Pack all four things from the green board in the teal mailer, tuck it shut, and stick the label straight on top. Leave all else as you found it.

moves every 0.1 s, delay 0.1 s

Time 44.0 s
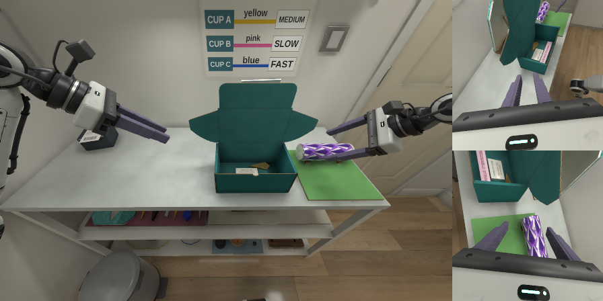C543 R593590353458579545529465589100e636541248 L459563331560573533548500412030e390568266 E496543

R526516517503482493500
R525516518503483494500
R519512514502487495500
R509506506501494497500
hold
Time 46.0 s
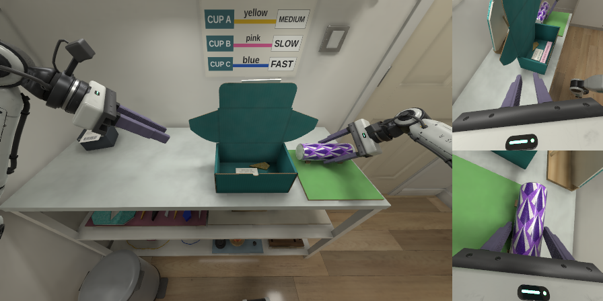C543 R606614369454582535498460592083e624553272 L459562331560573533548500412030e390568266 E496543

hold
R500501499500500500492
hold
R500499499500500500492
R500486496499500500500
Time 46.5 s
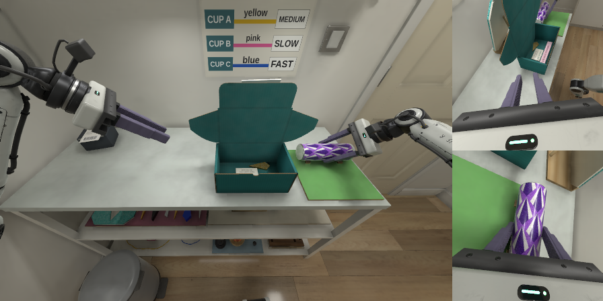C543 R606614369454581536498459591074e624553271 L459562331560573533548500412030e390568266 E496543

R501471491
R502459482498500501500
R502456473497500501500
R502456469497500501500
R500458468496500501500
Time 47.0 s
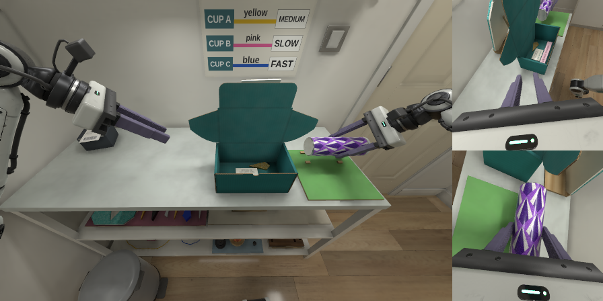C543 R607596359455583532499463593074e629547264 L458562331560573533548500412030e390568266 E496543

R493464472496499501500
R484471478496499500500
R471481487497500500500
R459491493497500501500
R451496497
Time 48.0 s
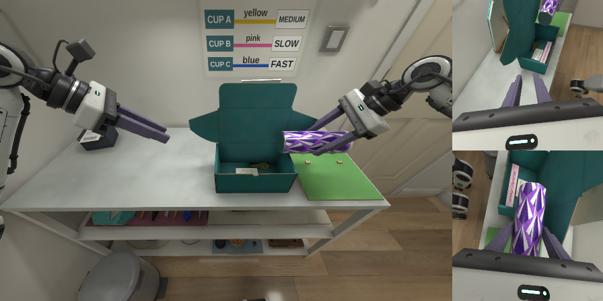C543 R569582347455586522499474597074e630543265 L459563331560573533548500412030e390568266 E496543

R448500499
R448499499498500501500
R448499499497500501500
R448499500
R448500499498499500500
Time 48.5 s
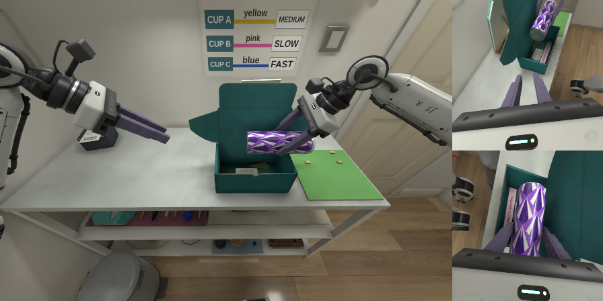C543 R539582346455587518499479598074e619545279 L458563331560573533548500413030e390568266 E496543

R452500499498499500500
R471498500
R491499499500500501500
hold
R501499500
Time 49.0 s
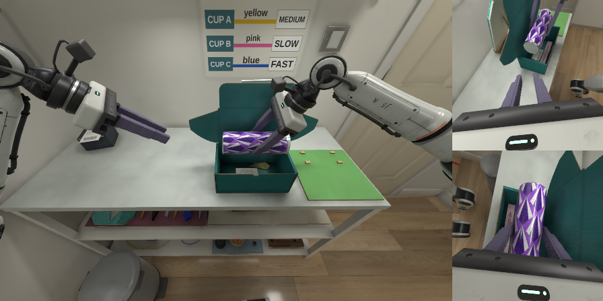C543 R523582346455588516498481598074e609545289 L458563331560573533548500412030e390568266 E496543

R500501500
R500516500499500500500
R501532500
R500538500499500500500
R500537500499500500500
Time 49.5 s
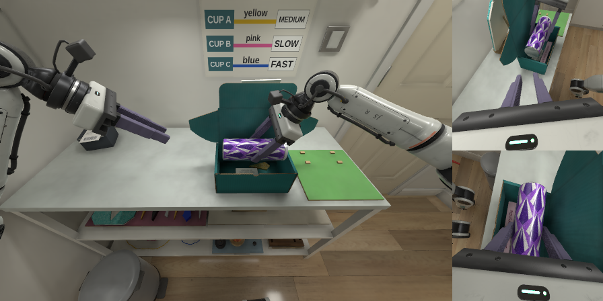C543 R523592346454588515498482598074e609549288 L458563331560573533548500412030e390568266 E496543

R500537499499500500500e502510496
R500535500499501500500e500511497
R501526500e499510498
R500517499
R501512500
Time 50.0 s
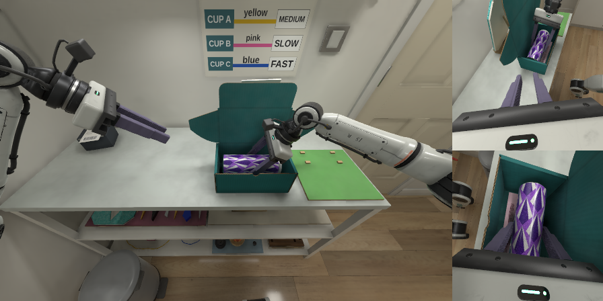C543 R523610346455588514499484599074e609555286 L458563331560573533548500412030e390568266 E496543

R500509500
R500505500
hold
hold
R500500500499500500510
R500500500500500500509
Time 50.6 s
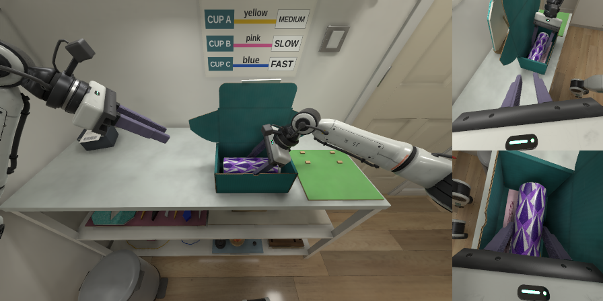C543 R523613346455588514499484599074e609557286 L459562331560573533548500412030e390568266 E496543

hold
hold
hold
hold
R500488498 L500498504501504502500
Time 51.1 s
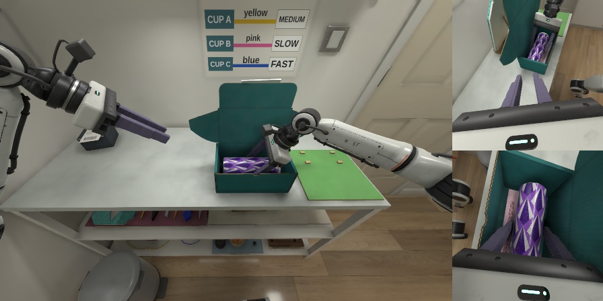C543 R523613346455588514499484599083e609557286 L459562331560573533548500412030e390568266 E496543

R500466494 L499496510502510505500
R502452493 L499494515502514506500
R506450493 L499493516503516506500e507475518
R515454494 L500495516503515506500e504472515
R528460496499499499500 L500496516503513506500e506474514
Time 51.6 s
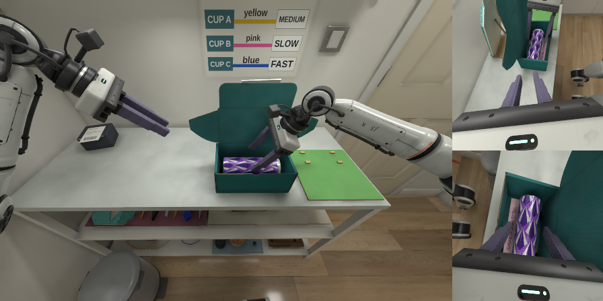C543 R524595343455588514499484599083e611550286 L458560337559577523530506405030e393560273 E496543

R538466498 L502498518502511505500e511478515
R543470499498500499500 L503501520502509504500e513483514
R545475500498500498500 L504504520502507503500
R547479502499500498500 L505506521502505503500
R550483503499501497500 L507507522501504502500
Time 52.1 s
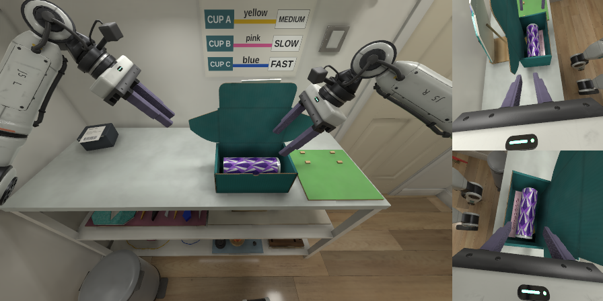C543 R545576342456589512499486599083e619542280 L459560347556582514509511401030e399549281 E496543

R553487504499501497500 L509509523501503502500
R553489505499500497500 L509510523501502501500
R553490505499500497500 L508510523501502501500
R547491510 L506507518
R537493520499501498500 L503503508
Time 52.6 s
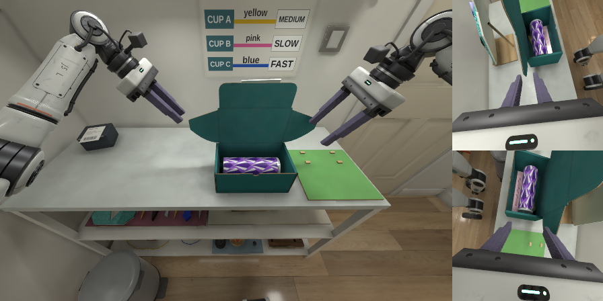C543 R574569345460591511498487599083e625538273 L463565360555583511501512401030e410544288 E496543

R522496532
R507497546
R500499541 L500501501
R498500520
R499500505
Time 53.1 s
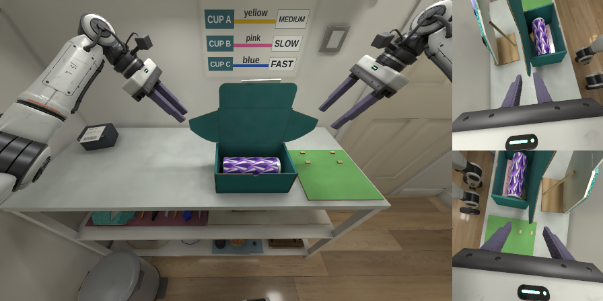C543 R585566362461592510499489599083e613533286 L464566362554583511502512401030e412543289 E496543

hold
hold
hold
R493506501498500499492 L507505500498500500500
R486511501496499500500 L513510499496500500500
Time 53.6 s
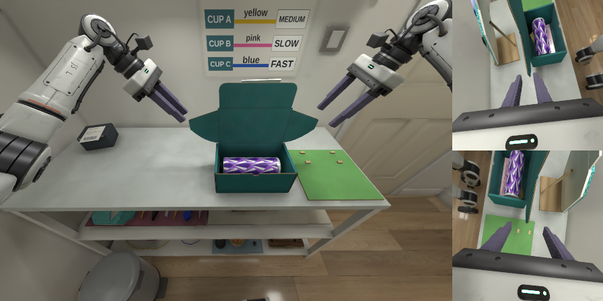C543 R584566363462592511499488599083e612533287 L464566362554583511502512401030e412543289 E496543

R483513501495499500492 L516512500495500500500
R483512500495500500500 L515512500495500500500
R483511500495500500492 L516511500495500500500
R485511501495500500500 L515511500495500500500
R491507501497500500492 L509507500
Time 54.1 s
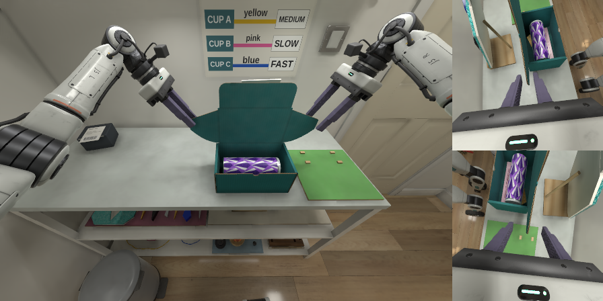C543 R576572363462593502498497600075e606534291 L472572362555584503501503400030e419543292 E496543

R497502500499500500500 L502502500
R499499499500500500492
hold
R500500501500500500492
hold
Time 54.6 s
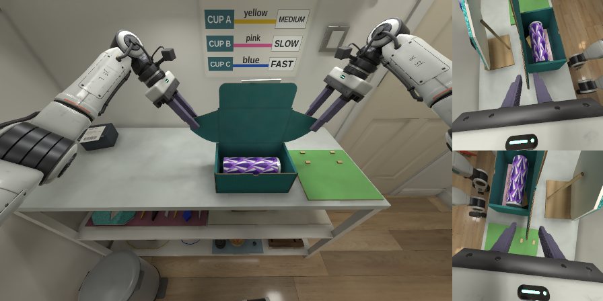C543 R573574363462593499498500600059e604535293 L475574362555584501501501400030e421543292 E496543

R500500500500500500492
hold
R500500500500500500492
hold
R500500500500500500497 L500500500499500500497
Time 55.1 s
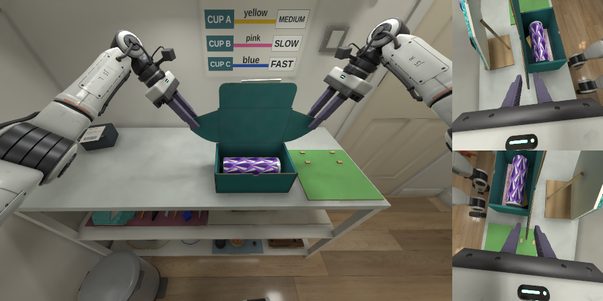C543 R573574364462593499498500600035e604534293 L475574362555584501501501400030e421543292 E496543

hold
R500500500500500500497
hold
R500500500500500500497 L500500500501500500497
hold
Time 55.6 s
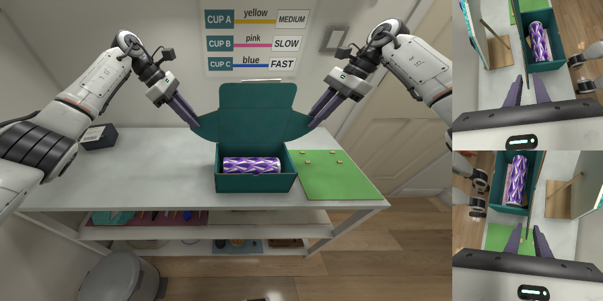C543 R573574364462593499498500600029e604534293 L475574362555584501501500400027e422542292 E496543

R500500500500500500497 L500500500500499500497
L500500500
R500500500500500500497 L500500500500500500497
hold
R500500500500500500497 L500500500500500500497
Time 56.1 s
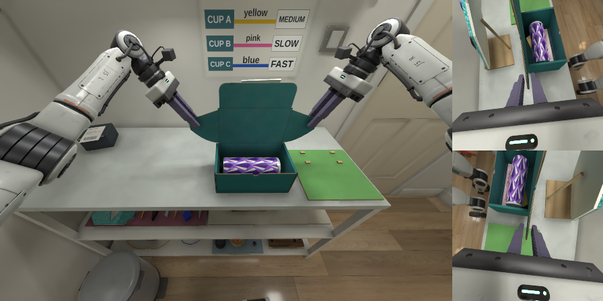C543 R573574364462593499498500600020e604534293 L475574362555584502502501400018e421543292 E496543

hold
R500500500500500500497 L500500500500500500497
hold
R500500500500500500497 L500500500500500500497
hold
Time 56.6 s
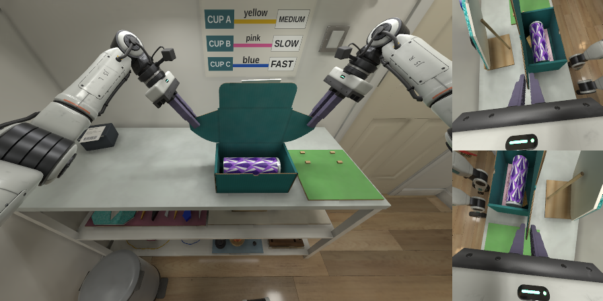C543 R573574364462593499498500600014e604534293 L475574362555584502502501400012e421543292 E496543

R500500500500500500497 L500500500500500500497
hold
R500500500500500500497
hold
R500500499500501500500 L500500499500499500500
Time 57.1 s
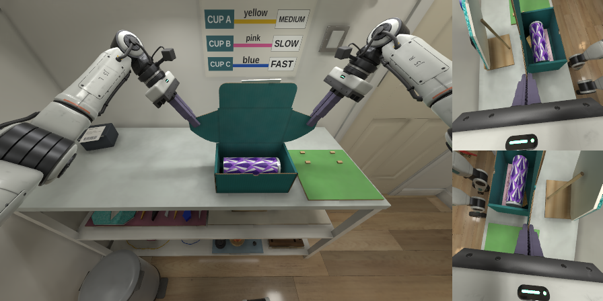C543 R573574364462593499498500600002e604534293 L475574362555584502502500400002e421543292 E496543

R500500495500508500500 L500500496500493500500
R500500490500515500500 L501500491500486500500
R499500488500517500500 L502500489500483500500
R498500488499517500500e522502480 L502500488500482500500
R497500488499518500500e519501482 L503500489500482500500e485517490
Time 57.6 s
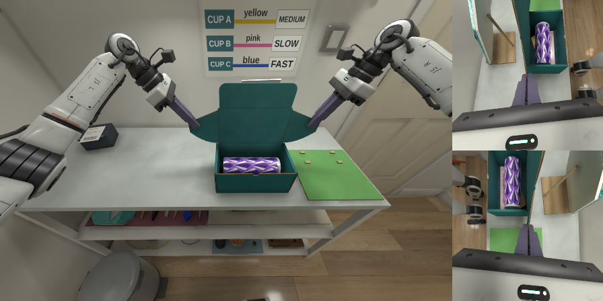C543 R573574360463593507516499599002e612538287 L475574359553584511520501402002e413550289 E496543

R496500488499518500500 L504500489499483500500
R495500489499517500500 L505500489499483500500
R495500489499517500500 L506500490500483500500
R494500489499518500500 L507500490500483500500
R493500490499518500500 L507500491499482500500
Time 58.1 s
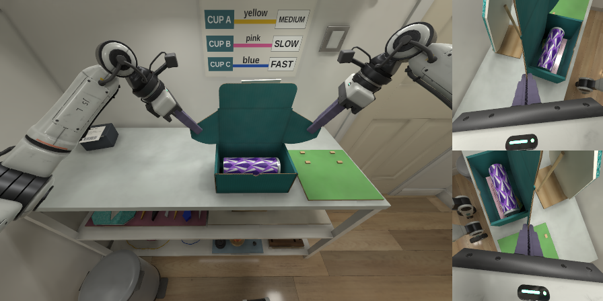C543 R571574354467593519549499587002e621539277 L477574353546584529552501414002e406557283 E496543

R492500491499517500500 L508500491499482500500
R492500491499517500500 L508500492500483500500
R491500491499517500500 L508500492500483500500
R491500492499517500500 L509500493499483499500
R491500493499517500500 L510500494499483499500
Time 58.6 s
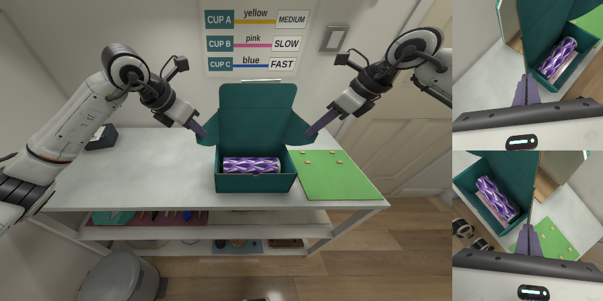C543 R567574349475593529575499566002e625539273 L481574348534584543578501437002e407559283 E496543

R490500494499517500500 L510500494500483500500
R489500494500517500500 L510500494500483500500
R489500494500517500500 L511500494501483500500
R489501494501517501500 L511501495502483500500e513490508
R489502494502517501500 L511501495502484499500e511484508
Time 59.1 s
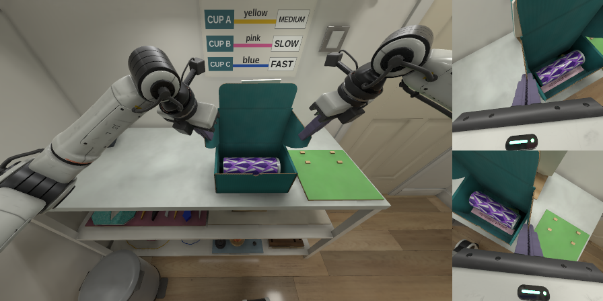C543 R561574345487592536593499537002e623538275 L487574344518583553594501467002e415558288 E496543

R489502495502517501500 L511502495503484499500e514484508
R489502496503516501500 L511502496503483499500e517485508
R490503495504514501500 L510503495505485499500e516486507
R491505495507512501500e499501504 L508505494507488499500e509490504
R495510492511507501500 L505509492511494499500e500493501
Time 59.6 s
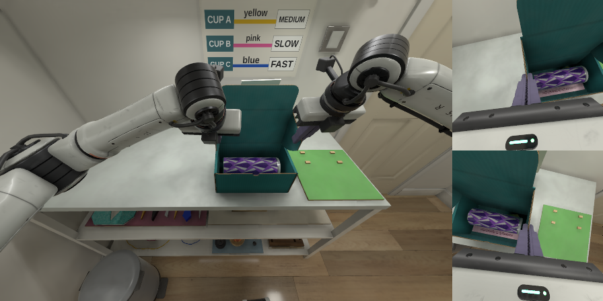C543 R555575343498590544600500505002e620539279 L493575342500579561600501499002e423549292 E496543

R499513491515502501500 L501512491515498500500e492495499
R501515490516500500500 L500514490517500500500e492498498
R500514490515500500500 L500514491515501500500e496497499
R500509493508500500500 L500509494508501500500e500497500
R500503498501499500500 L500503497502500501500e500498501
